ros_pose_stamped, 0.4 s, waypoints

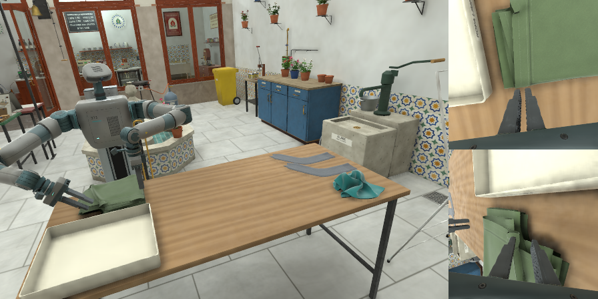R 646 -119 67, 1 73 -69, -14 -68 -72, 32. L 661 129 106, 0 0 -100, -100 1 0, 9. Base. Camera 1851 146 728, -87 31 -39, 36 93 -7
right_pose: {position: {x: 0.6459, y: -0.1192, z: 0.0667}, orientation: {x: -0.916, y: 0.065, z: 0.023, w: 0.394}}
right_gripper: {position: 0.0315}
left_pose: {position: {x: 0.6608, y: 0.1291, z: 0.1057}, orientation: {x: 0.703, y: -0.712, z: 0.001, w: 0.001}}
left_gripper: {position: 0.0093}
base: {forward: 0.0000, left: 0.0000, turn_left: 0.000}

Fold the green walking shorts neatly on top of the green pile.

right_pose: {position: {x: 0.6435, y: -0.1039, z: 0.0549}, orientation: {x: -0.913, y: 0.046, z: 0.019, w: 0.405}}
left_pose: {position: {x: 0.6610, y: 0.1294, z: 0.1070}, orientation: {x: 0.703, y: -0.711, z: 0.001, w: 0.002}}
left_gripper: {position: 0.0096}
base: {forward: -0.0002, left: 0.0000, turn_left: 0.000}
